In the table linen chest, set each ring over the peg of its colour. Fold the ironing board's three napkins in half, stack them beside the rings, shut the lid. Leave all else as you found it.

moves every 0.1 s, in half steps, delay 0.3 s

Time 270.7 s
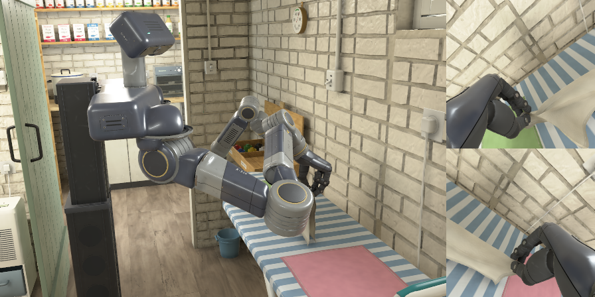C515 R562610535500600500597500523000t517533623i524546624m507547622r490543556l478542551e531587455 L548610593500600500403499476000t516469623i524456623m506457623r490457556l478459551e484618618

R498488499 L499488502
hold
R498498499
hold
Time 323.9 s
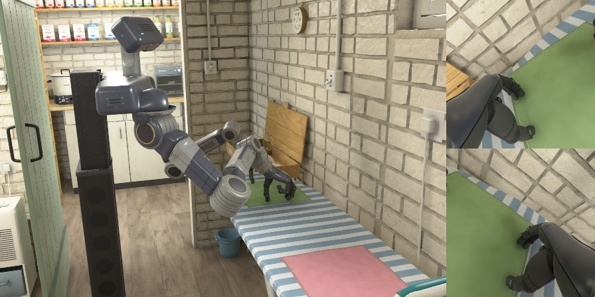C515 R545644612499600507598499522058t515510624i524583625m506582625r490540566l479539560e501608527 L534644661502600493403501478057t515489625i524417625m506416625r490460567l479461560e445633685

hold
Lm500501501
R497502501 L498502499
R497504501 L498506499
R500504500
R500506500
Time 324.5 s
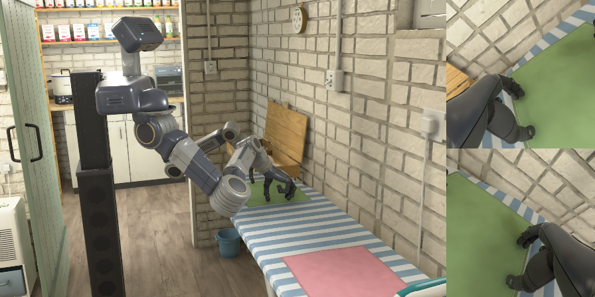C515 R545644612499600507598499522059t515510624i524583625m506584625r490540566l479539560e501608527 L534644661502600493403501478058t515489625i524417625m506417625r490460566l479461560e445633685

L498508499
Rt500501500
R497506501
hold
Rm500501501 Lt500501500m500499500
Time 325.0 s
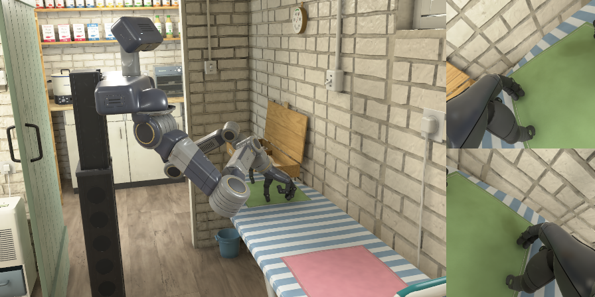C515 R545644612500600507598499522059t515510624i524583625m506583625r490540566l479539560e501608527 L534644661503600494403502478057t515489625i524417625m506417625r490460566l479461560e445634684

hold
hold
Rt500502500
R498508499m500501501
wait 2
Rt500506500i500495500m500495501 Lt500496500i500505500m500505500
Lt500495500
R497506501i500495500m500495500 L498508499i500505500
Rt500505500i500495500m500495500 Li500505500m500505500
Rt500505500i500495500m500499500 Li500505500
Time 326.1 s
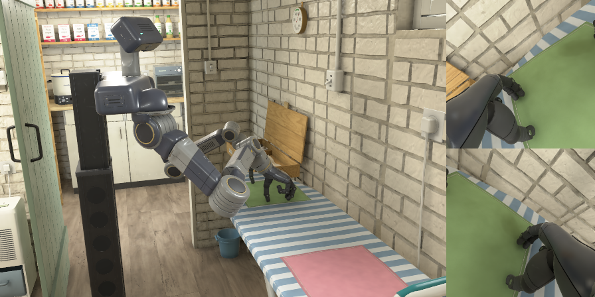C515 R545644612500600507598498522058t515510624i524582625m506583625r490540566l479539560e501608527 L534644661503600494403501478057t515489624i524418625m506417625r490460566l479461560e445633685

Ri500495500 Li500505500m500505500
Ri500495500 L498506499t501500500i500505500
Rt500505500i500495500 Li500505500m500505500
Ri500495500 L497506501500500500500i500505500
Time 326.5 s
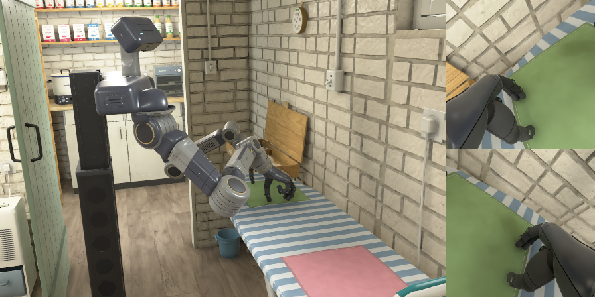C515 R546644612500600507598498522049t515514624i524575625m507581625r490540566l479539560e501608527 L534644661503600494403501478051t515489624i524425625m506420625r490460566l479461560e445633685

R498504499i500495500 L497508501i500505500m500504500
Rt500505500i500495500 Li500505500m500504500
Rt500505500i500495500 Lt500499500i500505500m500504500
Rt500505500i500495500 L497506498i500505500m500504500
